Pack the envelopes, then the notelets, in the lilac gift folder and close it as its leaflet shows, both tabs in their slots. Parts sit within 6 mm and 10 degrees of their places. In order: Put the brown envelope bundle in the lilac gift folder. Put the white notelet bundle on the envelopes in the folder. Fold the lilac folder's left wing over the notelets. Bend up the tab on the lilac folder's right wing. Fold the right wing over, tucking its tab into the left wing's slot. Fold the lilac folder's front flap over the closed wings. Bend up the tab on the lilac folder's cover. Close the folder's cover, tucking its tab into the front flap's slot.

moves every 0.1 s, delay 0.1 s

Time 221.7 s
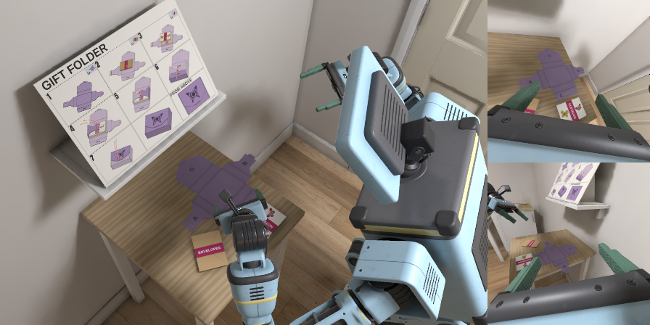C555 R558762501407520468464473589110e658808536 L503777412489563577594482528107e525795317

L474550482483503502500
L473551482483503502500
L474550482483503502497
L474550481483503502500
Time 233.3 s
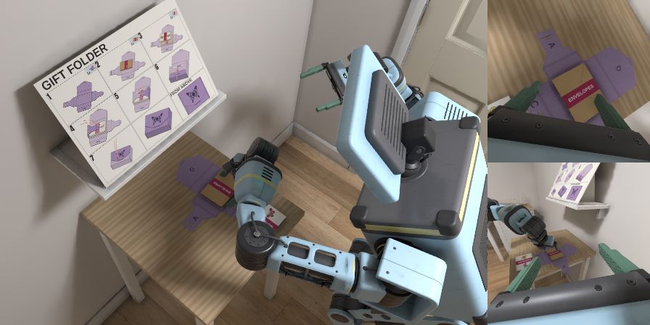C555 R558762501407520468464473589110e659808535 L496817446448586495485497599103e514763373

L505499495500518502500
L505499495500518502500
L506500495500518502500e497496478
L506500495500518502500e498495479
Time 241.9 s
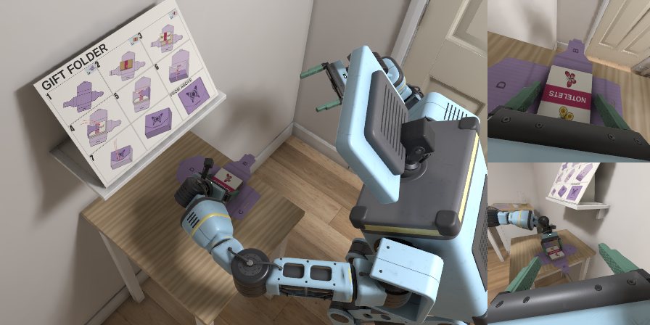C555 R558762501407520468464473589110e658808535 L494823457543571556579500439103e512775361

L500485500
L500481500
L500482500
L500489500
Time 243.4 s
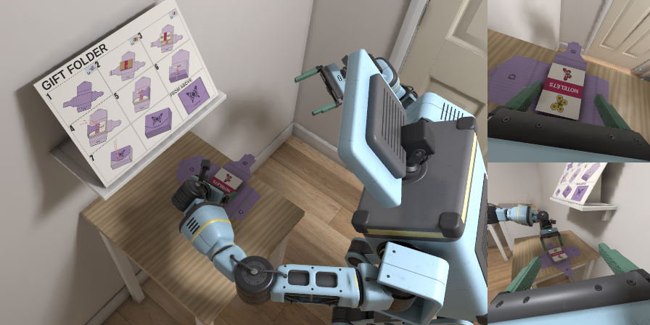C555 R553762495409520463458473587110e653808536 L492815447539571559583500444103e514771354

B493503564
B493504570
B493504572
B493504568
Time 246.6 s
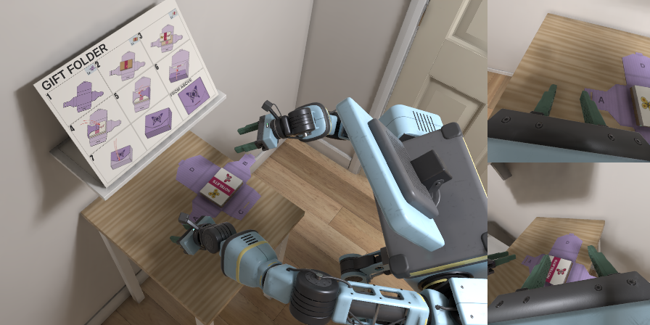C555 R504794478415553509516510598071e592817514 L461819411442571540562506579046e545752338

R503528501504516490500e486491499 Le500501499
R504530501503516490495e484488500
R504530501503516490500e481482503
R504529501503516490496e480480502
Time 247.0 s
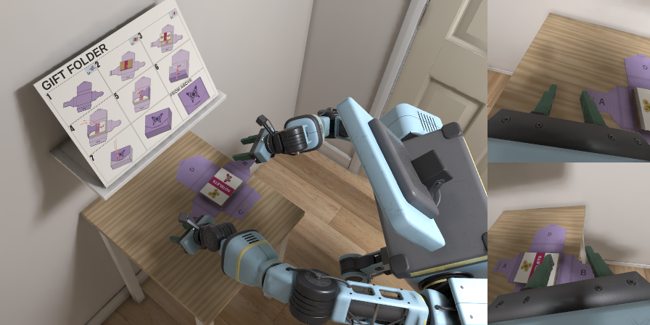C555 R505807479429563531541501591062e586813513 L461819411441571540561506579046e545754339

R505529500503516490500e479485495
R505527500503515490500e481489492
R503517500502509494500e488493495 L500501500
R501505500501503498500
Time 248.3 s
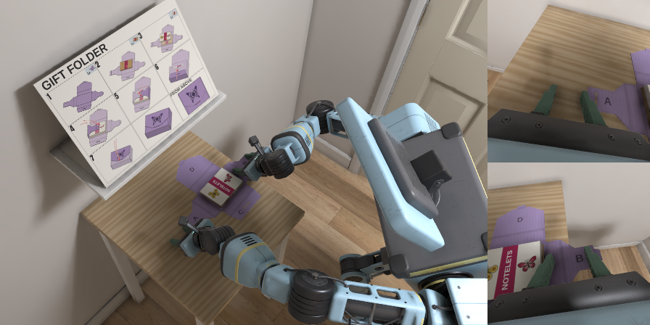C555 R507825478448570549561489579058e577804513 L460826412441571540561506579046e545758341

R501508500500500500500e501496503 L500502500
L500502500
hold
R500507500 L500502500500500499500
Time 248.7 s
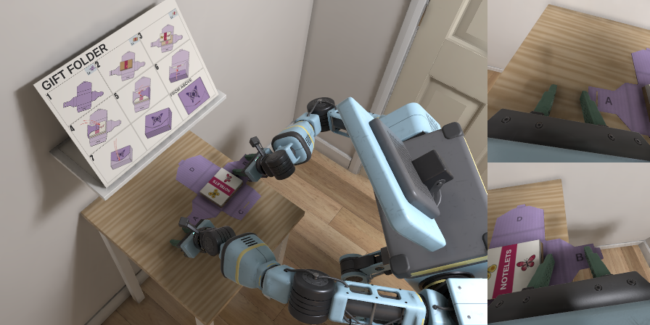C555 R507826478447570549561491579058e577802515 L460826412441570540561505579046e545759341

hold
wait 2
R501508501
R501509501e499497502
hold
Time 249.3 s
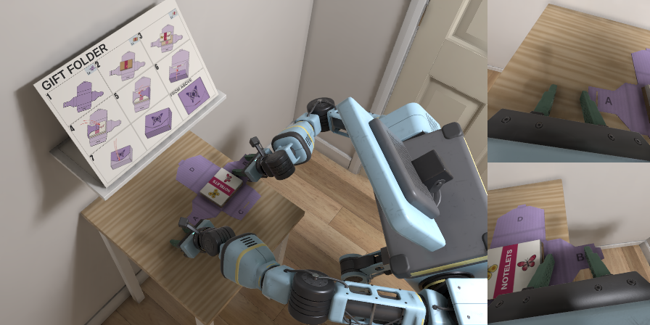C555 R507826478447569549561492579058e577803515 L460826412441570540561505579046e545759341

hold
hold
R500509501 L502502504e501502499
L505501507e499503500
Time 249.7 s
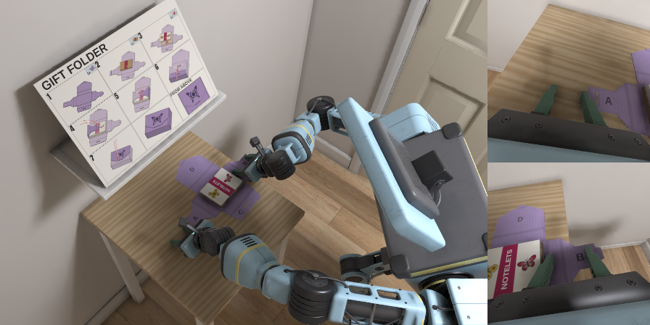C555 R507826478447569548561492579058e577801515 L460826412441570540560505579046e545759341

L504500507e500501500
L501498503e500501498
hold
hold
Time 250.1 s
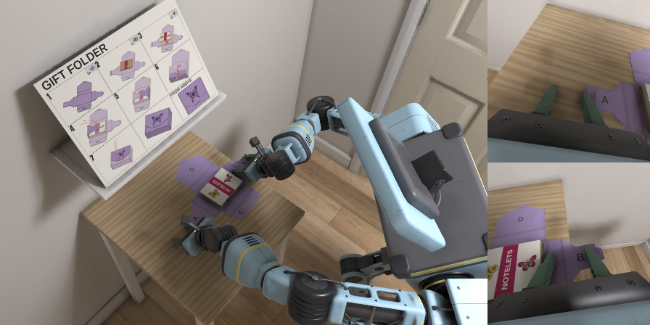C555 R507826477447569548561492579058e577801515 L461825413441571540560505580045e545760340

hold
hold
L501497503
L501492503
L501487504
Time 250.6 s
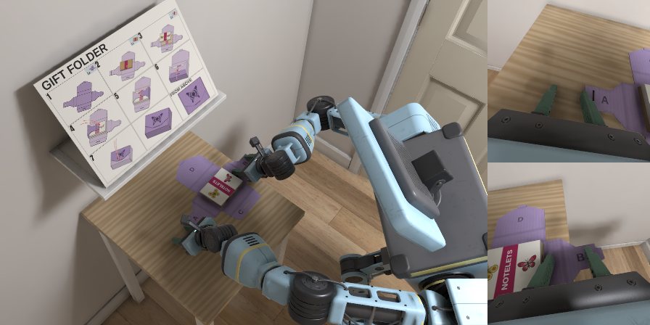C555 R507826478447569548561492579058e577801515 L461825413441571540560506580045e545760340

L502484506
L504481508
L505481509
L501488504
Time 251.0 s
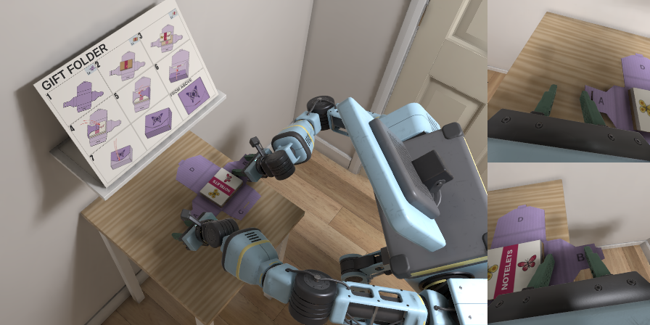C555 R507826478447569548561492579058e577801515 L462818414441571540560506580045e545756339

L496498498
L493511492
L492521490
L495524494
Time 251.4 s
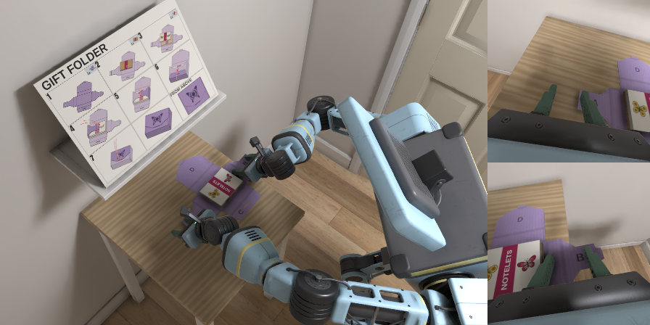C555 R507826478447569548561492579058e577801515 L462816414442571540561505579046e545756339

L498521499
L499513501
L499505500
hold
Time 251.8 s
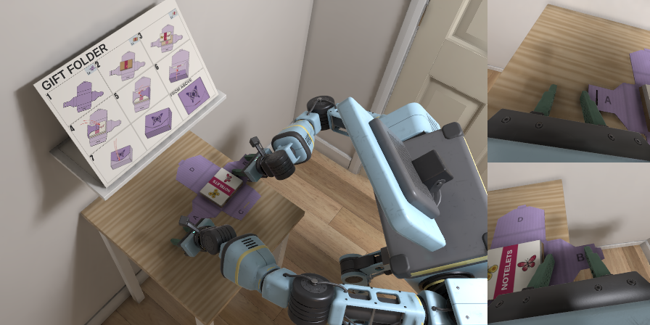C555 R507826478447569548561492579058e577801515 L461825412442571540561505579046e544761339

hold
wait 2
L499501501
L498501501
hold
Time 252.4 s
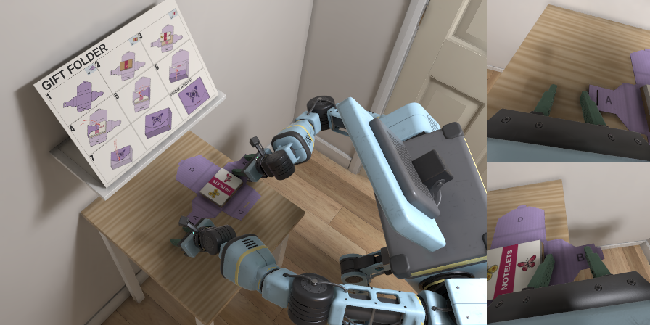C555 R507826478447569548561492579058e577801515 L460825412442570540561505579046e544761339

hold
hold
L501502505
L503502508
L503498506
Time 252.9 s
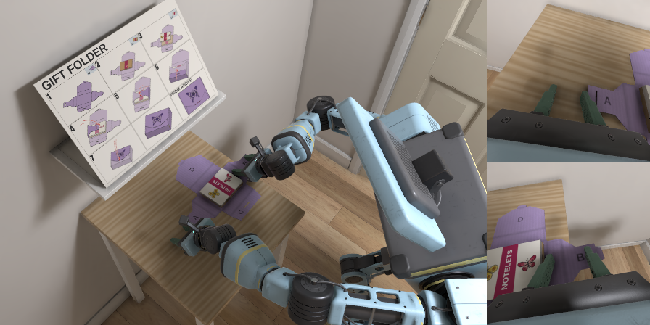C555 R507826478447569548561492579058e577801515 L461826414442570540561505579046e544762340

L502492505
L505482508
L509474512
L514473516
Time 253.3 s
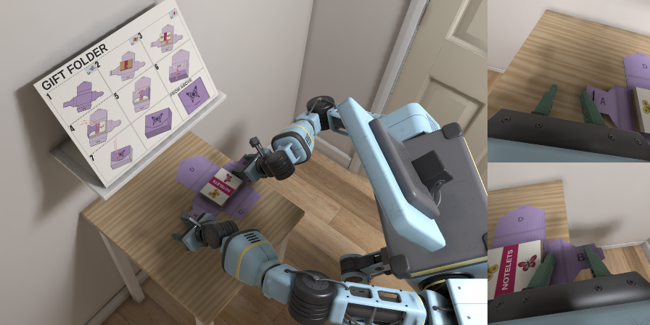C555 R507826477447569548561492579058e577801515 L462820415441570540560505580045e545758340

L519476519e504473506
L524481523
L526487526
L524493528
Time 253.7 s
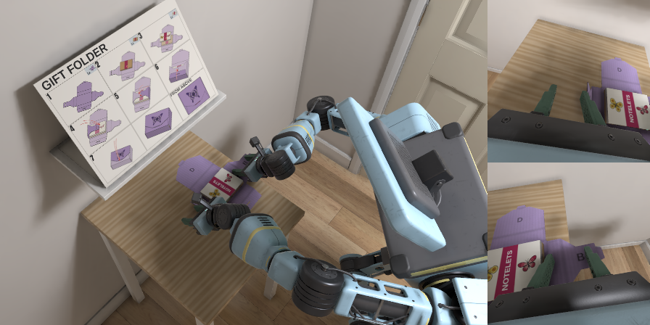C555 R507826478447569548561492579058e577801515 L471810423441570540560505580046e546747342

L521501529
L520510529e501507516
L515515523e498518508
L504518506e495521499
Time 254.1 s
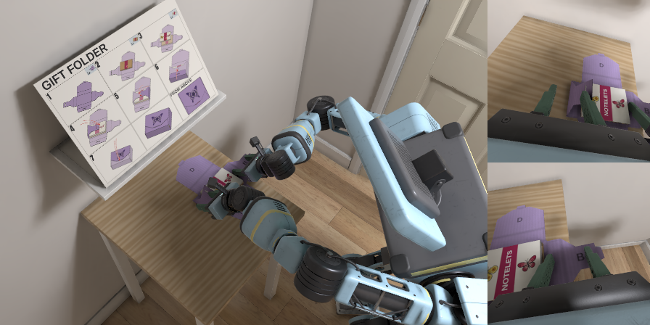C555 R507826478447569548561492579058e577801515 L481811434441570540560506579046e548745349

L493517490e495516490
L487519483
L488523484
L490525487
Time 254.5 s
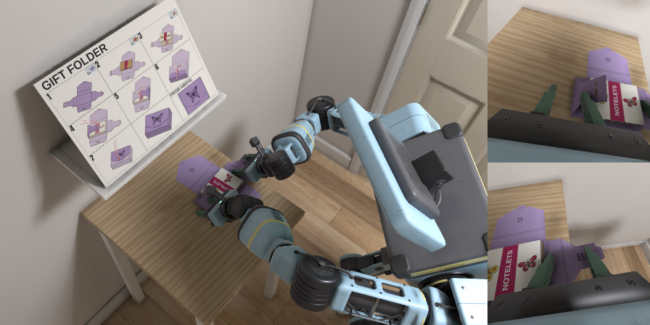C555 R507826478447569548561492579058e577801515 L478819431441570540560505579046e546752346

L492522489
L495513494
L498505499
hold
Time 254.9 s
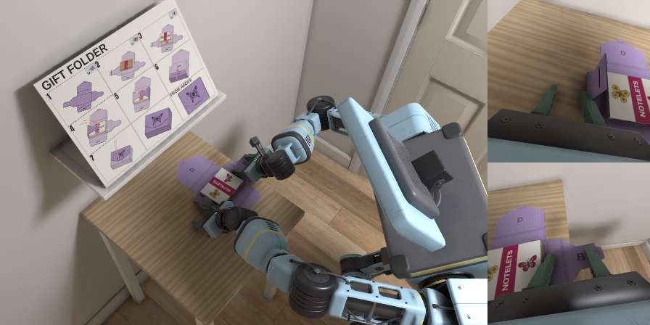C555 R507826478447569548561492579058e577801515 L476826427441570540561505579046e545758344

hold
hold
hold
L502501503
L505501505499499499500
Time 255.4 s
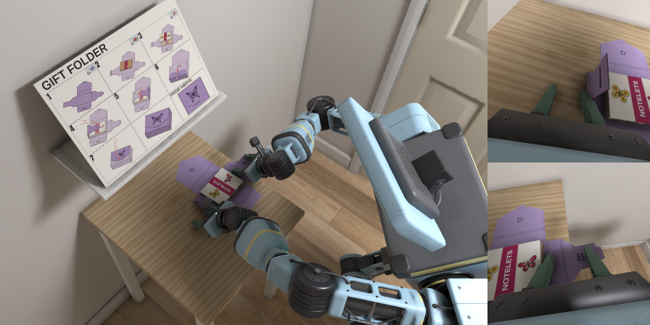C555 R507826478447569548561492579058e577801515 L476826427441570540560505579046e545758344

L504500504
L503498504
L502497504
L502496504
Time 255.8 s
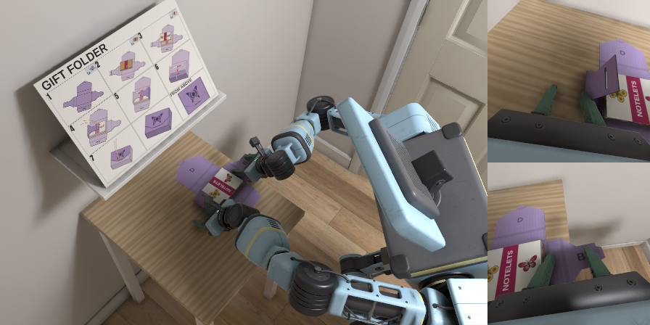C555 R507826477447569548561492579058e577801515 L477825428441571538559506580045e545757345

L503495505
L504493506
L505492508
L506493510
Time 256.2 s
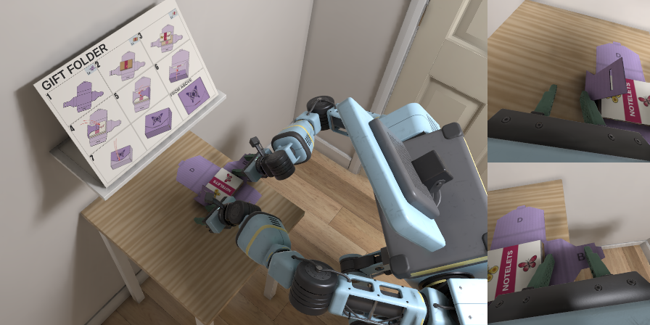C555 R507826478447569548561492579058e577801515 L478822429441571538559506580045e546756345

L507495511
L507498511501501499500
L505501509506501494500
L503503507511501489500
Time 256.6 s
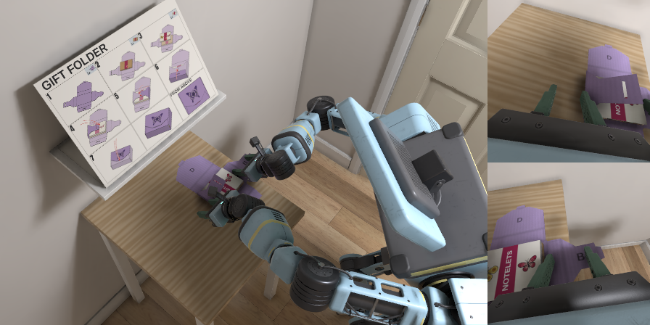C555 R507826478447569548561492579058e577801515 L480819433442571540560504580046e546754346

L500502507513500488500
L498499511513500488500
L498499514513501487500
L499502514513501487500
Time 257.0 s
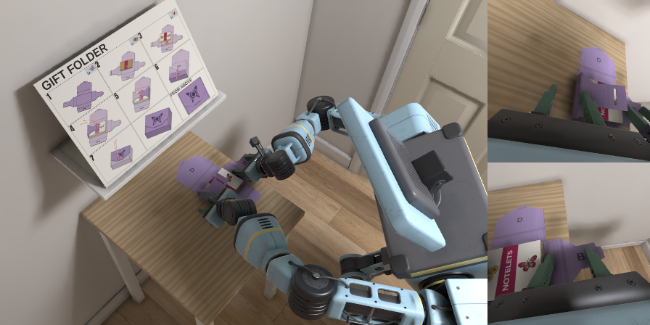C555 R507826478447569548561492579058e577801515 L481819437456572553558478578046e545760344

L502507512513501488500
L505511511512501489490
L505508509508500493500
L504503508503500498482
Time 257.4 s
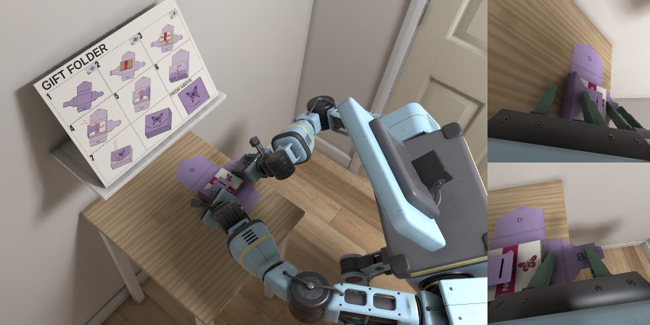C555 R507826478447569548561492579058e577801515 L483821442470568567553454571039e545771344

L503501506
L502501505
hold
hold
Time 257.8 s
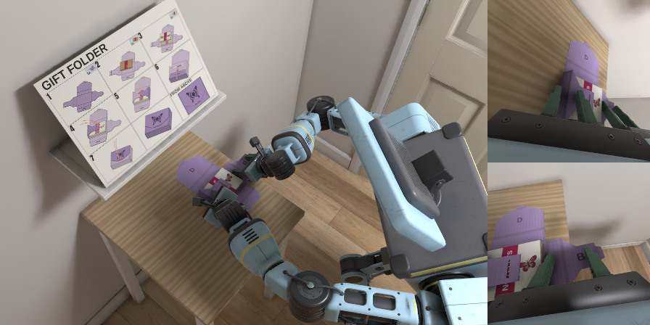C555 R507826478447569548561492579058e577801515 L484821444470567568553453570028e546772345

hold
hold
hold
hold
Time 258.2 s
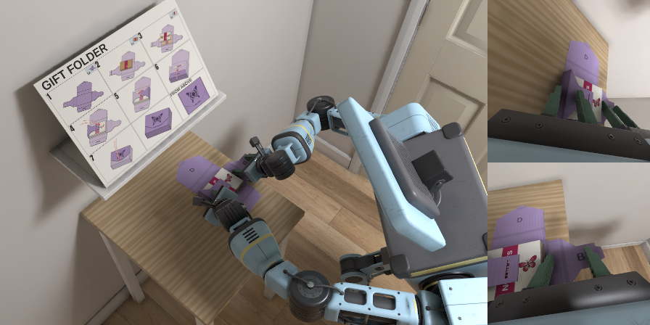C555 R507826478447569548561492579058e577801515 L484821444470567568553453570028e546772345

hold
hold
hold
hold
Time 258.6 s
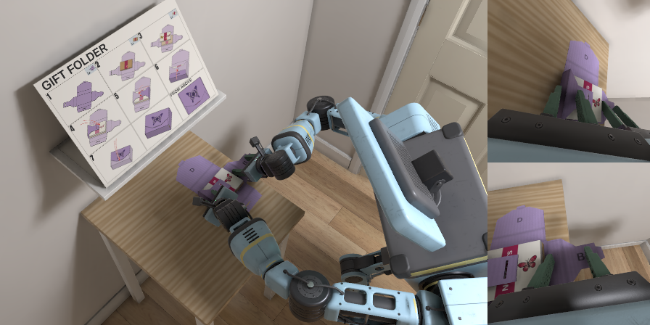C555 R507826478447569548561492579058e577801515 L484821444470568567553453570028e546772345

hold
hold
hold
L499501500499499499500
L499503499
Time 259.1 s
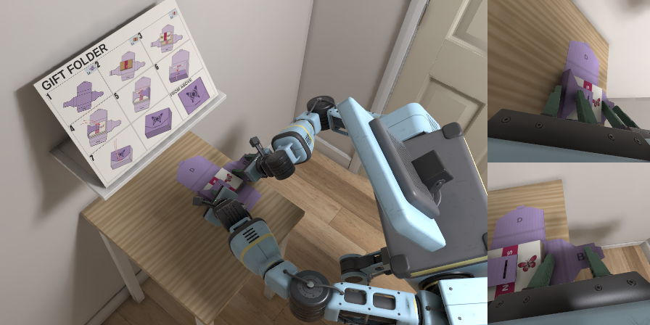C555 R507826478447569548561492579058e577801515 L484821444470568567553453571028e546772345

R502507502 L499505500500500500500
R505493507501499496500e500486509 L499508500
R509479514502498496500e501470518 L499510500
R517479527503498497500e513461528
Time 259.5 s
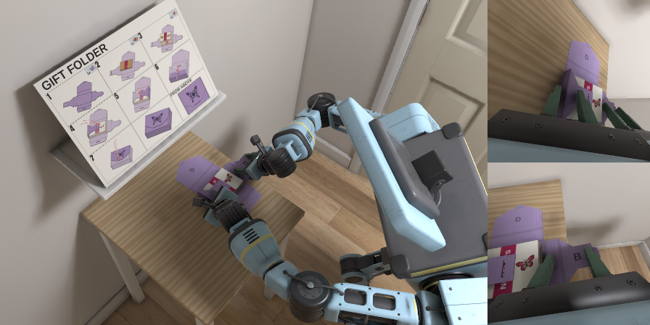C555 R508823479448570548560490579058e577799517 L484821444470567568553452570029e546772345

R526491536503499497500e528463534
R530499541503500497500e537471531
R528504538503500497500e539478526
R517512524e526487515
